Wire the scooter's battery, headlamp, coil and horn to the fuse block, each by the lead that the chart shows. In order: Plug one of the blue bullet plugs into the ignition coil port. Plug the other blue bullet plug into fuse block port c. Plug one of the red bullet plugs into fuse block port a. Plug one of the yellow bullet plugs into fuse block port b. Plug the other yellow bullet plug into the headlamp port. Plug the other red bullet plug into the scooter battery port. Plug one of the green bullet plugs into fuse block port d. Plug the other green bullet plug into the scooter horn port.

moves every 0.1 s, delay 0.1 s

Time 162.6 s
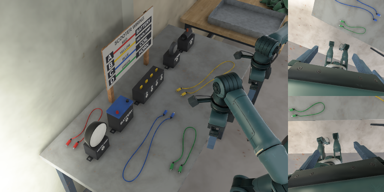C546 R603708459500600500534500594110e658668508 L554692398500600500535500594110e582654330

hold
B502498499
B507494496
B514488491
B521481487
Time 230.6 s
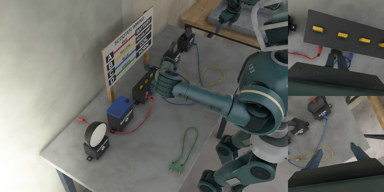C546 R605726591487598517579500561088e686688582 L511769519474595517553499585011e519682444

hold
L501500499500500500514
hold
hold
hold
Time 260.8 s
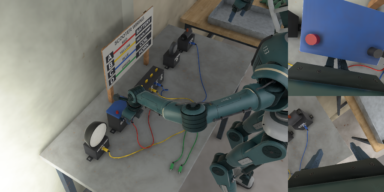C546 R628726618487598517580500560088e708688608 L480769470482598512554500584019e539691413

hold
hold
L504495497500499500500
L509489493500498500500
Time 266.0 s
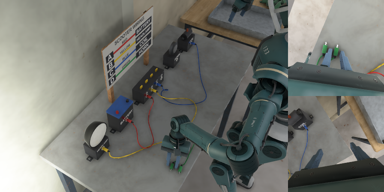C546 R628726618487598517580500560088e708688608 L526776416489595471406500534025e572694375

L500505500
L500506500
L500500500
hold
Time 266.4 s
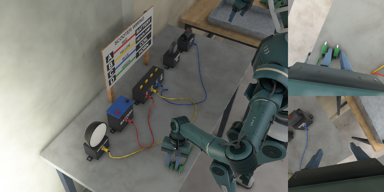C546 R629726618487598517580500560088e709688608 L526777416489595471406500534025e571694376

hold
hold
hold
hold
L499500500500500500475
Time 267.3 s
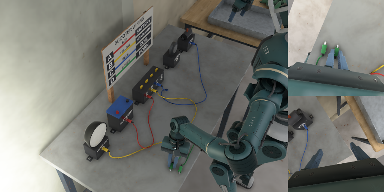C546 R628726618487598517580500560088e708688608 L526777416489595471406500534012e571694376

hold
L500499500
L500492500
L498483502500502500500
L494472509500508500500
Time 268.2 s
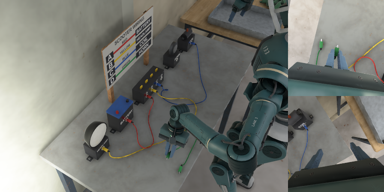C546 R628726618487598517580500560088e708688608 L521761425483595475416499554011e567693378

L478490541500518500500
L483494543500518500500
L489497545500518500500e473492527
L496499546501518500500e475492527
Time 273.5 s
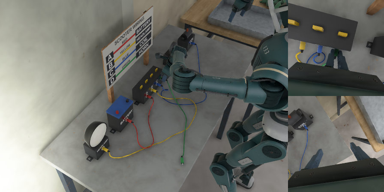C546 R628727618487598517580500560088e708688608 L524769540473595516554501584011e536694460

hold
L500500500500500500500
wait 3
L501500499500500500514
hold
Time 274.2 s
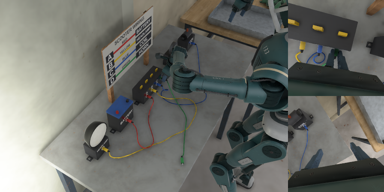C546 R628726618487598517580500560088e708688608 L524769540473595516554500584012e536694460

L500499500
hold
L501497499
L506491494500499499500
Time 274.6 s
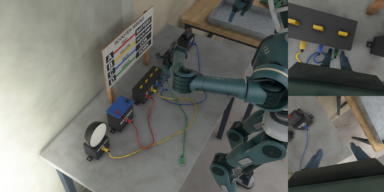C546 R628727618487598517580500560088e708688608 L525769540473595516554501584025e536693459

L510486488500495499500
L512483480500489500500
L512483473500484500500
L510486469500482500500
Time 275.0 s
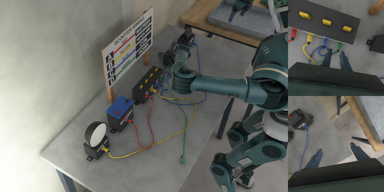C546 R628727618487598517580500560088e708688608 L529762533472595514544500590025e534689453

L508491466499481500500
L506495465499481500500
L505497464500481500500
L504499463500481500500
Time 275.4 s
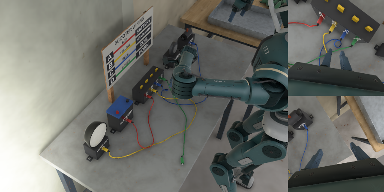C546 R628727618487598517580500560088e709688608 L532759518469595505516500599025e534687443

L503500464500482500500
L503501464499482500500
L503501464499482500500
L503501464500481500500
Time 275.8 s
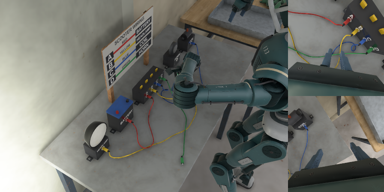C546 R628727618487598517580500560088e709688608 L533759502469595496488500599025e534687432

L503501464500481499500
L503502464499482499500
L503502464499482500500e507498474
L503501464500482500500
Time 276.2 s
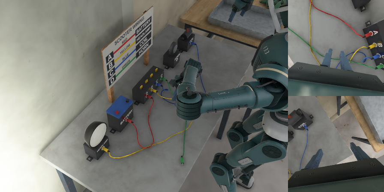C546 R628726618487598517580500560088e709687608 L534759485472595487460500592025e537688419

L502501464500481500500
L503502464499481500500
L503501464499482500500
L503501464500482500500
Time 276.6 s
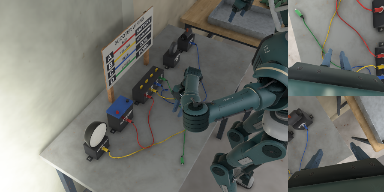C546 R628727618487598517580500560088e709687608 L535760469476595480435500576025e542689406

L503501464500482500500
L502501464500482500500
L503501464500482500500
L503501464499481500500
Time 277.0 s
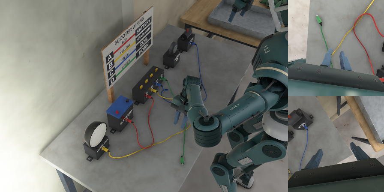C546 R628727618487598517580500560088e709687608 L536760453483595475417500555025e552690393

L503501464499481500500
L502503465500482500500
L503505464500482500500
L503508465499482500500e526506480
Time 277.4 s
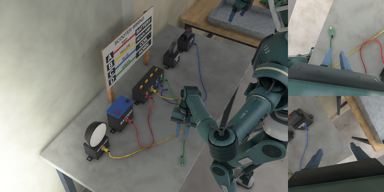C546 R628726618487598517580500560088e709687608 L537761437491595471404500529025e563691381

L502513468499482500500
L502518475500483500500
L501519482500486500500
L501517490500493500500
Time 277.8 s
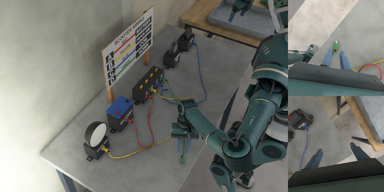C546 R628726618487598517580500560088e708688608 L538768424499595469400500503025e570693377

L500513496500498500500
hold
hold
hold
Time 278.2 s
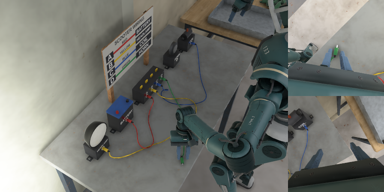C546 R628726618487598517580500560088e708688608 L538772422500595469400500499025e569693377

hold
hold
L500500501
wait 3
L500501500
L499503500
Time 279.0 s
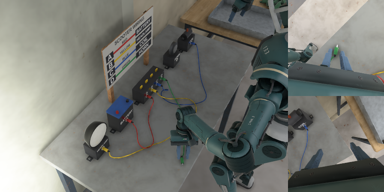C546 R628726618487598517580500560088e708688608 L538772423500595469400500499025e569693377

L499504500
L500505500
L500505500
L500505500
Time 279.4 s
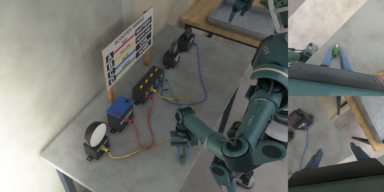C546 R628726618487598517580500560088e708688608 L538774423500595469400500499025e568693378

L500505500
L500505500
L500504500
L500504500
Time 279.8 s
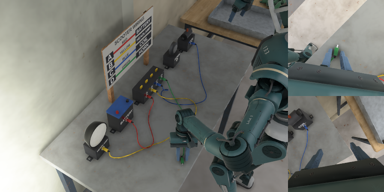C546 R628726618487598517580500560088e708688608 L538776423500595469400500499025e567693378

L500505500
L500505500
L500504500
L500500500
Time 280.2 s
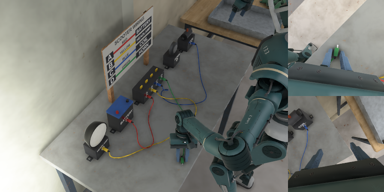C546 R628726618487598517580500560088e708688608 L538778423500595469400500499025e567693379

hold
hold
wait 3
L500500500500500500474
hold
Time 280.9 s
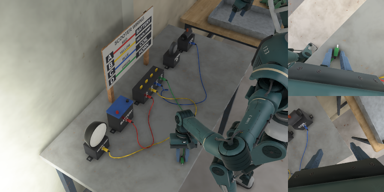C546 R628726618487598517580500560088e708688608 L538777423500595469400500499025e567693379

hold
hold
hold
hold
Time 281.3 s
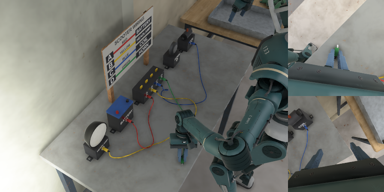C546 R628726618487598517580500560088e708688608 L538777423500595469400500499011e567693379

L500497501500501501500
L500488503
L501479508500504500500
L503473520500511499500
L504472532500517500500
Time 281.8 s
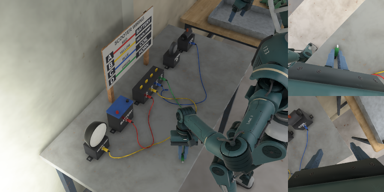C546 R628726618487598517580500560088e708688608 L538771426498595469400499505011e567693378

L506480539500518500500
L507487544500519500500
L507493546499519500500
L507498546500518500500e464498538
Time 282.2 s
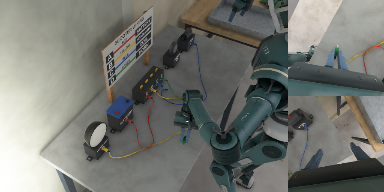C546 R628726618487598517580500560088e708688608 L541763443489595471406499533011e554693389

L508500547500518499500
L508500547500518500500
L508502547501518500500
L507502547501518500500
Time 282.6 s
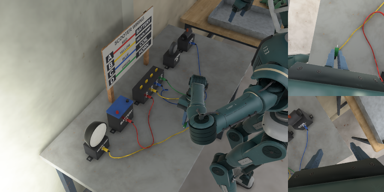C546 R628726618487598517580500560088e708688608 L545762464481595474418500558011e541693409

L507501546500518499500
L507501547500519499500
L508502548501519500500
L508502547501518500500
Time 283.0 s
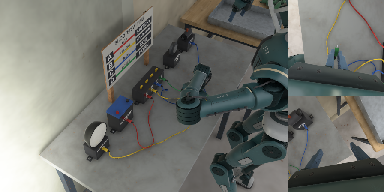C546 R628726618487598517580500560088e708688608 L548763485475595480438501579011e534694431

L507501546501518500500e496498544
L507501546501519500500
L507501547500519500500
L508502547500518500500
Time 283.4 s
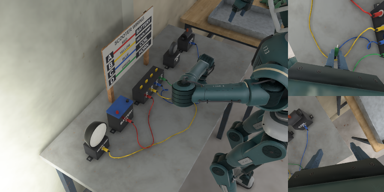C546 R628726618487598517580500560088e708688608 L552764506471595488463500593011e534694450

L508501547501518500500
L507501547501519500500
L507501546500519500500
L507501547501519500500
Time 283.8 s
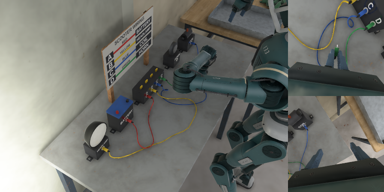C546 R628726618487598517580500560088e708688608 L556764527469595496490501600011e538695467

L507501547501518500500
L507501547501518500500
L507501546501519500500
L506502546500519500500
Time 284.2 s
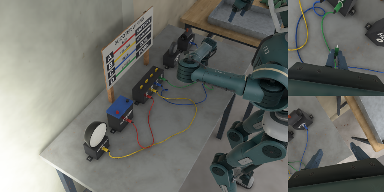C546 R628726618487598517580500560088e708688608 L560765548469595506519500598011e544696481

L502503547500518500500
L497505545501517500500
L491507540501517500500
L487508532501514501500
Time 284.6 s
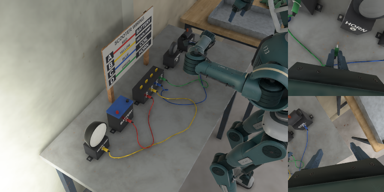C546 R628726618487598517580500560088e708688608 L560767568472595513545501589011e552698492

L487506520501507501500
L490505510501503500500
L494502503
L498500500
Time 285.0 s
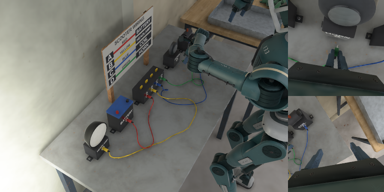C546 R628726618487598517580500560088e709688608 L556769576474595517554500584011e555700495

hold
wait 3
L500500499
hold
hold
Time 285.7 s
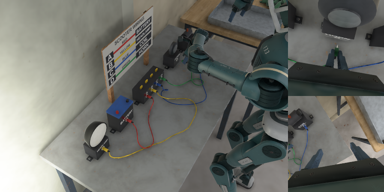C546 R628726618487598517580500560088e709688608 L555769576474595517554500584011e555700495

L495499499500499500500
L491498499
L490498501
L492500503
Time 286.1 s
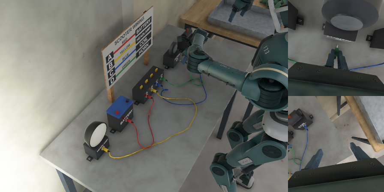C546 R628726618487598517580500560088e709688608 L553769575473595517553500584011e554700494

L495500504
L495500504
L495500504
L495500504
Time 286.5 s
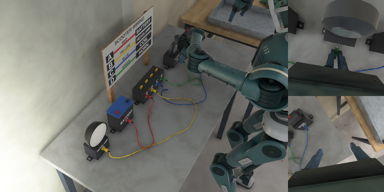C546 R628726618487598517580500560088e709688608 L550769577474595517554500584011e555700495

L493500504500500500500
L491500505
L490500506
L489500506
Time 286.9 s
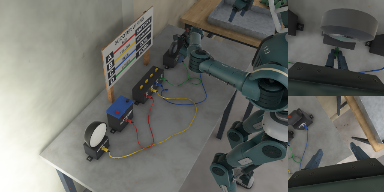C546 R629726618487598517580500560088e709688608 L549769578475596515553500585011e557701497

L492500505
hold
hold
L497500502
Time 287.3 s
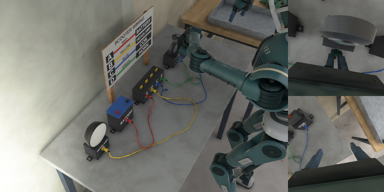C546 R629726618487598517580500560088e709688608 L548769578475596515553501585011e557701497

L501500499
L502500499
hold
hold
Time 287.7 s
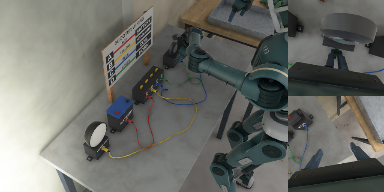C546 R628727618487598517580500560088e708688608 L548769578474595517553500585011e556700496

L500499500500500500500
hold
hold
hold
L500500500
hold
hold
hold
L500500500500500500514
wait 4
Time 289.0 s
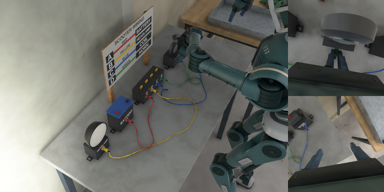C546 R628726618487598517580500560088e709688608 L548769578474595517553500585018e556700496

hold
L501498499
L504490497
L508481495
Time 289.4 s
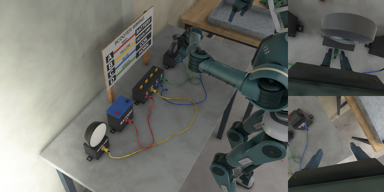C546 R628727618487598517580500560088e709688608 L549768578474595517553500585025e555699495

L513470493
L515465491499500500540
L513471492
L513479493
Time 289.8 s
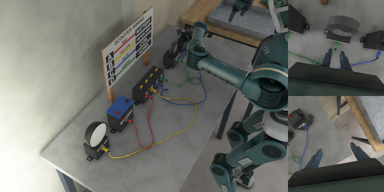C546 R628726618487598517580500560088e709688608 L554755574473595516553500585033e552691493

L518476489
L524470485
L527469483
L529471482
